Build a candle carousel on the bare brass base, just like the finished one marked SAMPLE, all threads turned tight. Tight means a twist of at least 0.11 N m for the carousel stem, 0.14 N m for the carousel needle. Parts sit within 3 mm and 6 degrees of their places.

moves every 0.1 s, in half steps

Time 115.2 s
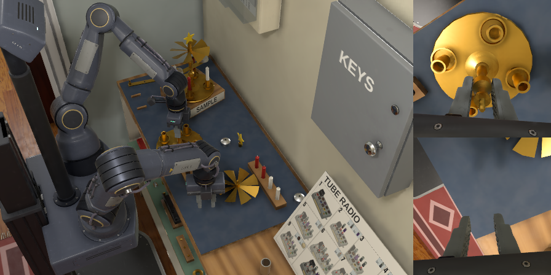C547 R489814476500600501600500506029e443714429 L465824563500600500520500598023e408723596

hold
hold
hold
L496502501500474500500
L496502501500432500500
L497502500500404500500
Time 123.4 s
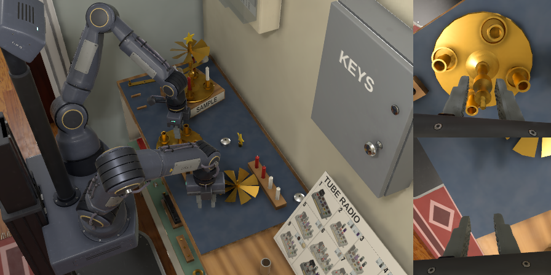C547 R489814476500600501600500506029e443714429 L465824563500600500517500599033e408723596

L497502500500426500500
L497502500500396500500
L497502500500388500500
L499502499500386500500e495478468
L497500500500386500500
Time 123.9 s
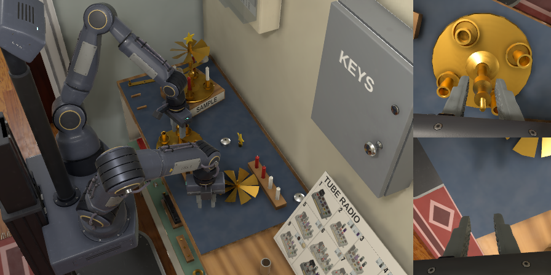C547 R489814476500600500600500506029e443714429 L465824563500600500427500568033e408719589

L497500500500384500500
L497502500500386500500
L499502499500388500500
L499502499500386500500
L497502500500386500500
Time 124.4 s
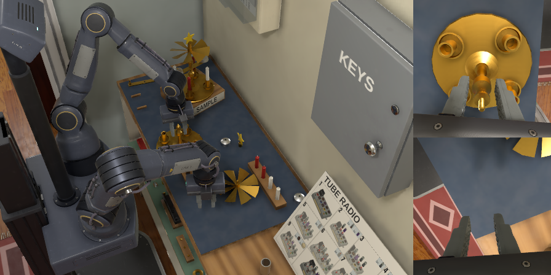C547 R489814476500600501600500506029e443714429 L465824563500600500403500478033e408716582

L497500500500384500500
L499500501501386501500
L499502501501388501500
L499502499500386500500
L497502500500386500500
